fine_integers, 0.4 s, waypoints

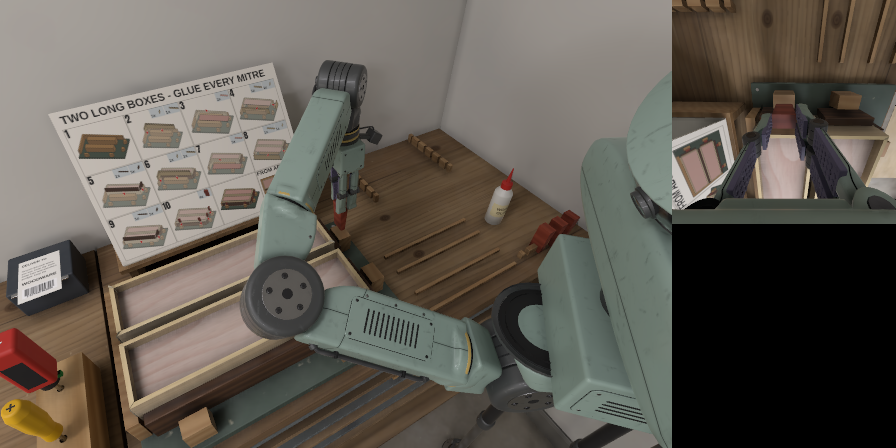R 566 -271 168, 1 1 -100, -71 70 0, 29. Base. Camera 414 300 693, 19 -67 -71, -96 -27 -1
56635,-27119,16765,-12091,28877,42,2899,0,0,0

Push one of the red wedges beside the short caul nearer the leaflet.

57489,-26315,15027,-12086,28863,67,1472,12,12,4
